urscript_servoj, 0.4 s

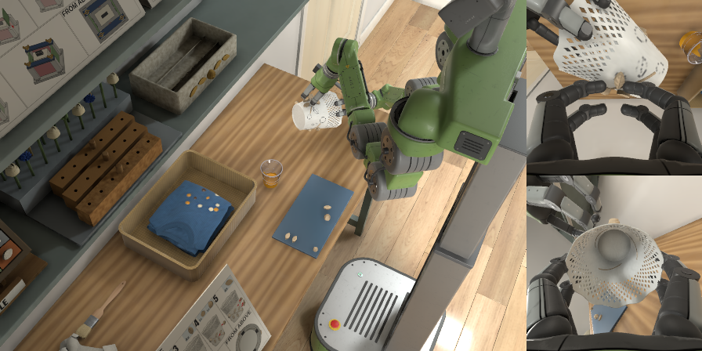R joints 50 -10 54 7 138 -135 58, 437 -246 161, 57 81 14, 63 -32 -71, 112, tips 18 -65 147, 18 64 147, -18 64 147, -18 -62 147. L joints -51 13 52 43 23 -113 -10, 490 -209 232, 35 -5 -94, 10 99 -1, 20, tips 18 18 131, 18 -18 131, -18 -18 130, -18 18 130. Torso joints 823. Base. Camera -22 1138 1606, 28 -55 -78, -87 -49 3
servoj([0.8676, -0.1740, 0.9427, 0.1221, 2.4008, -2.3587, 1.0094]) # right
rq_move(28) # right
set_thumb([0.018, -0.065, 0.147]) # right
set_index([0.018, 0.064, 0.147]) # right
set_middle([-0.018, 0.064, 0.147]) # right
set_ring([-0.018, -0.062, 0.147]) # right
servoj([-0.8869, 0.2212, 0.9153, 0.7496, 0.4010, -1.9693, -0.1811]) # left
rq_move(215) # left
set_thumb([0.018, 0.018, 0.131]) # left
set_index([0.018, -0.018, 0.131]) # left
set_middle([-0.018, -0.018, 0.130]) # left
set_ring([-0.018, 0.018, 0.130]) # left
set_torso([0.823])
set_base([0.000, 0.000, 0.0000])

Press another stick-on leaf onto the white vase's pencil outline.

servoj([0.8668, -0.1729, 0.9413, 0.1209, 2.4053, -2.3612, 1.0097]) # right
rq_move(59) # right
set_thumb([0.018, -0.038, 0.150]) # right
set_index([0.020, 0.022, 0.148]) # right
set_middle([-0.016, 0.020, 0.148]) # right
set_ring([-0.016, -0.025, 0.148]) # right
servoj([-0.8595, 0.1843, 0.9507, 0.7757, 0.4217, -1.9947, -0.1987]) # left
rq_move(214) # left
set_base([0.000, 0.000, 0.0001])
